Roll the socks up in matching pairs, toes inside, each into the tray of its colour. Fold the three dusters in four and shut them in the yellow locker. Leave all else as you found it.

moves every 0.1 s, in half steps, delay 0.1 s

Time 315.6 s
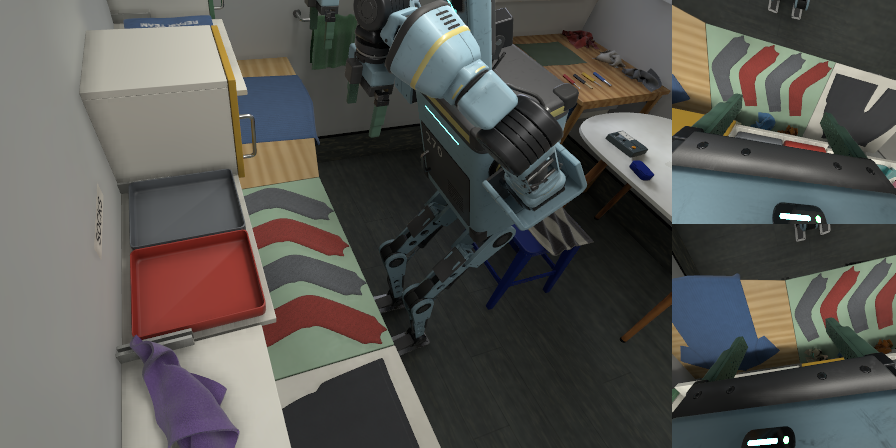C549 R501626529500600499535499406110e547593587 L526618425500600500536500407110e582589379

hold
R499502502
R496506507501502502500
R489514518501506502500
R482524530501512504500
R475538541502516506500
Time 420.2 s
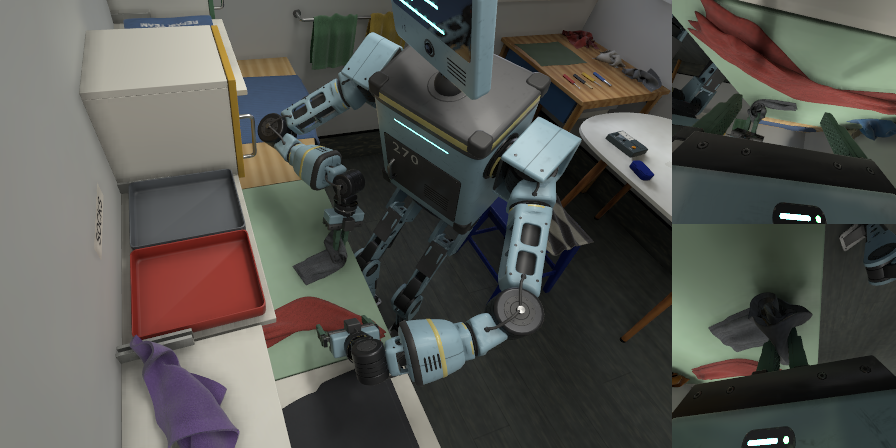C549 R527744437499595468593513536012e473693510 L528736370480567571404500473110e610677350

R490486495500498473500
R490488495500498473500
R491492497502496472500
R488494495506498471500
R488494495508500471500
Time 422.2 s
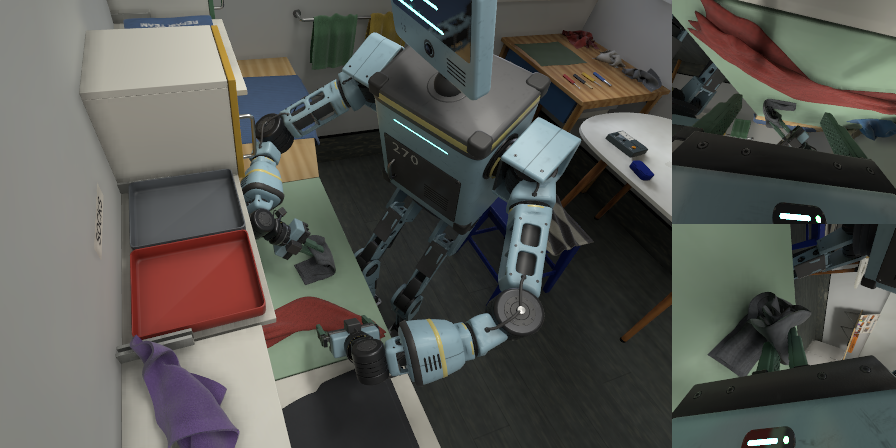C549 R513741429582557510552420529012e473690499 L528736369480567571404500473110e610677350

R491516484516488483500
R495510489509494489500
R498504499505498496500
R499500502
R500500500500500500500
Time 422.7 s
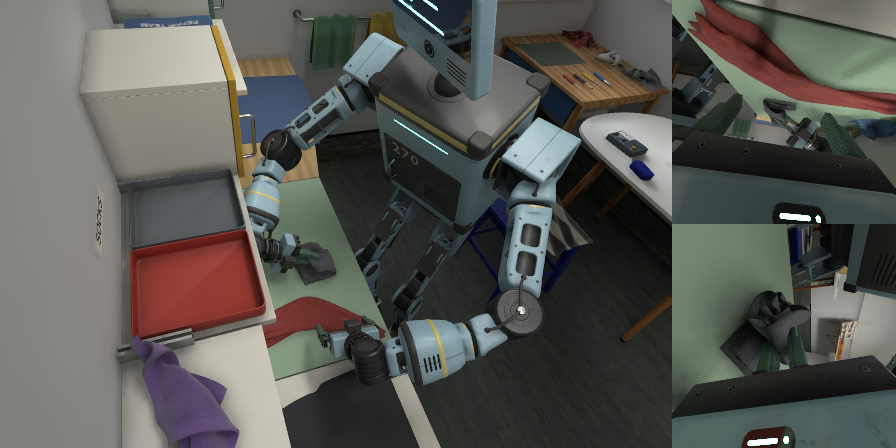C549 R511744426586545522540412524012e479692485 L528736369480567571404500473110e610677350

hold
hold
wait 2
R498504499499500502500
R495506497497500505507
R495504497497500505500
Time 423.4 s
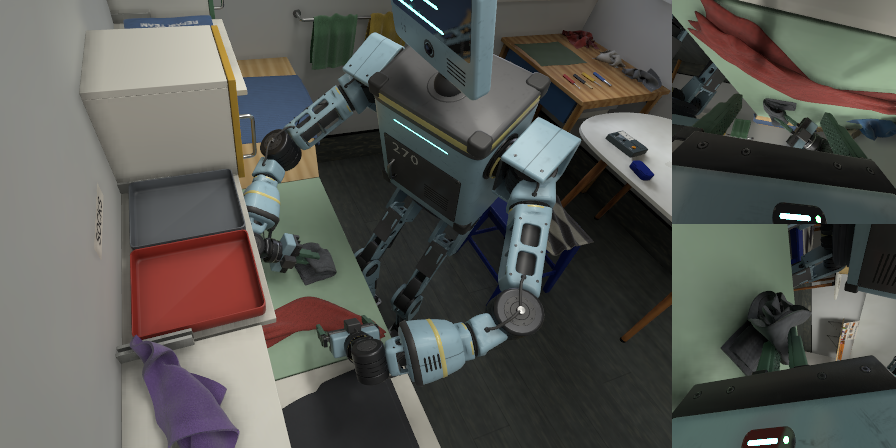C549 R511744426586547522541412524012e479692485 L528736370480567571404500473110e610677350

R498502501499500502510
R500500500500500500507
R500498500500500500507
hold
R498496501500502500514
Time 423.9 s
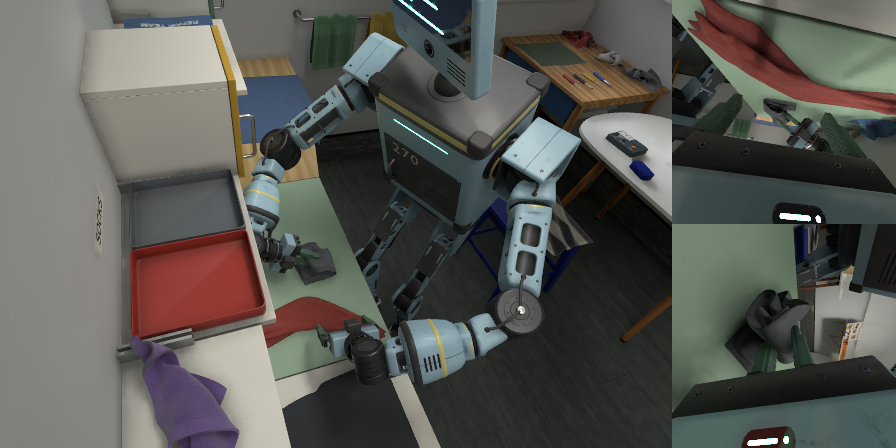C549 R511745426585549522543414526021e478691486 L528736370480567571404500473110e610677350

R490492495496512499500
R478488490492524500505
R472484490489528499500
R474480491488528501505
R485482500486530508500e475490572
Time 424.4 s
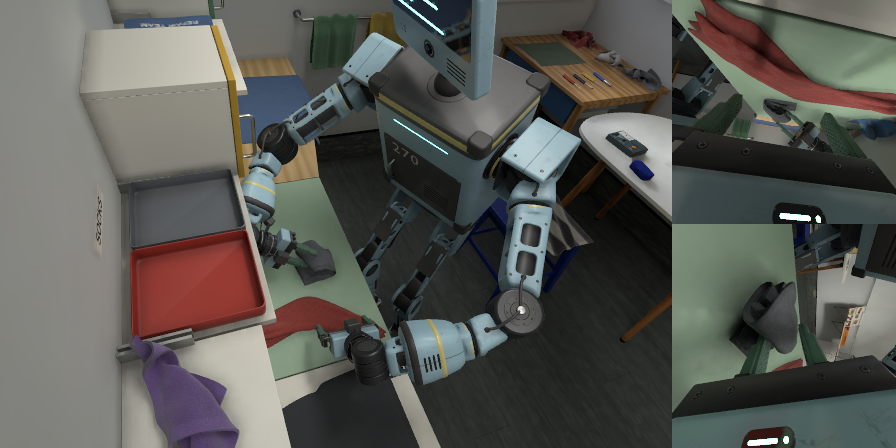C549 R507742424587549507547415523040e475691493 L528736370480567571404500473110e610677350

R499484511484530515505
R508484521482528518500
R514484525482526518505
R514482521480528518500
R517484516481526520505
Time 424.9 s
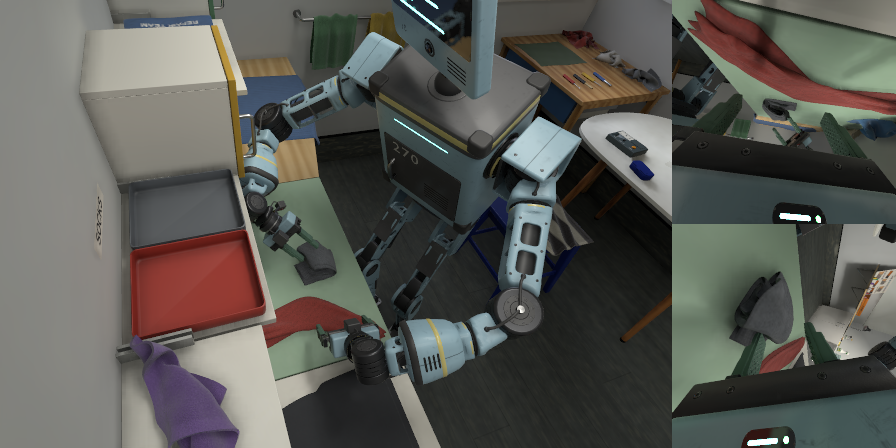C549 R506738427577559476564426521055e470688516 L528736370480567571404500473110e610677350

R518490511486512523500
R517492509491498528505
R515494508495490533500
R514496506495490533505
R514498506495492533500
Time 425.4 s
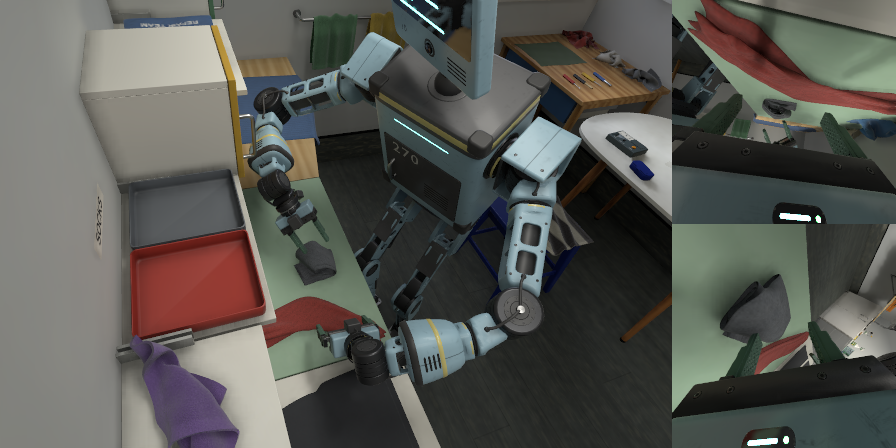C549 R510735430558572462582447524065e468683528 L528736370480567571404500473110e610677350

R510498505495492533500
R507500504496488530500e492488486
R507500502496486530505
R505500503498486528500
R505500503498484528500
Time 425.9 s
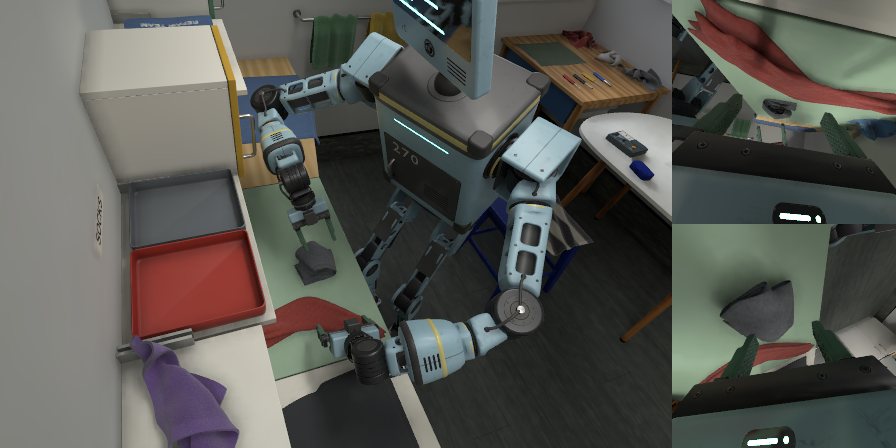C549 R513734431538585463591475534075e466681525 L528736370480567571404500473110e610677350

R505500503498484528500
R504500501498486528505
R500500500498486530500
R498502501498486528500
R500500500
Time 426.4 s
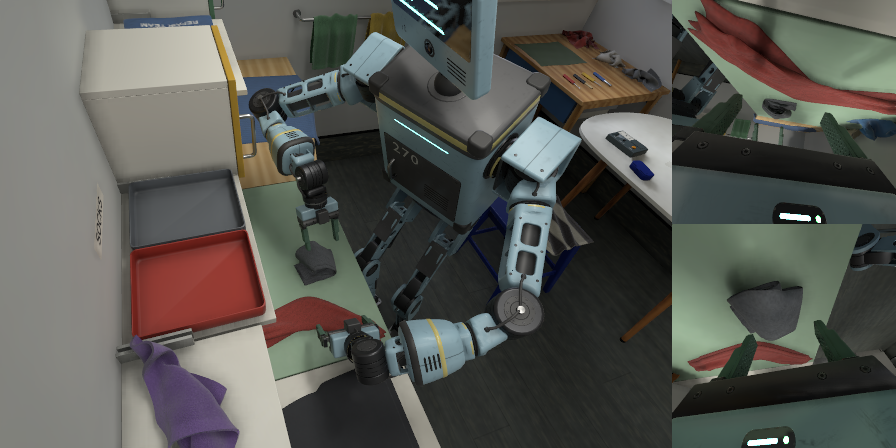C549 R514734432519592464588501547080e466681520 L528736370480567571404500473110e610677350

R500500500499498504500
hold
hold
R490510482506502507500
R479520464510506514500
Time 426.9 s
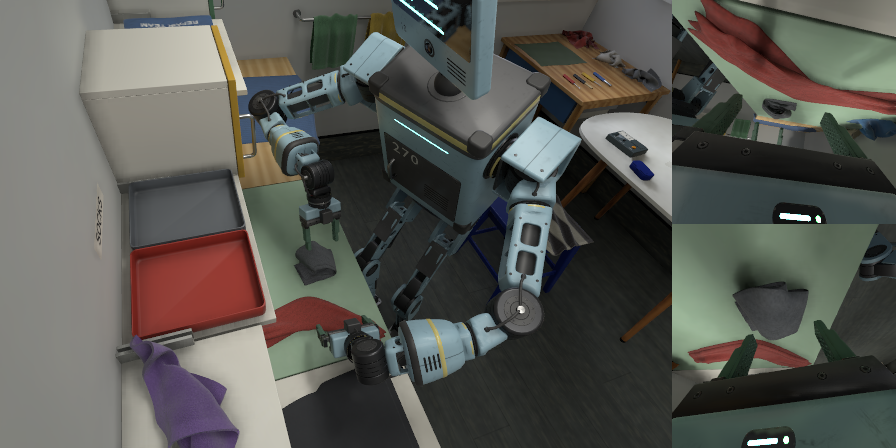C549 R514734432513592464586507550080e466681518 L528736370480567571404500473110e610677350

R479524464511508516500
R482526476508508514500
R490528488505506509500
R495528497
R498530499
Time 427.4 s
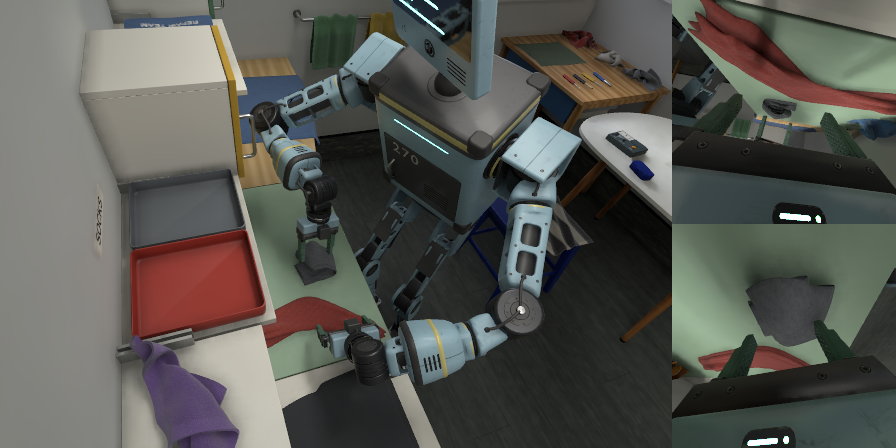C549 R509741425500596471588514546080e468684507 L528736369480567571404500473110e610677350

R500530500e502506499
R500524500e502504499
R498516499500500500486
R498510501
R498506501
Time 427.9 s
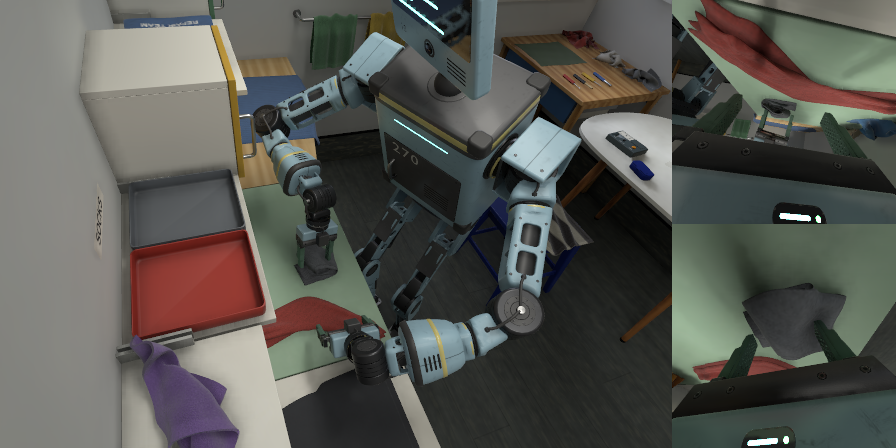C549 R509748424500596471588514546078e469686507 L528735369480567571404500473110e610677350

hold
hold
R500500500500500500490
R500502500500500500490
R499502498500500500490
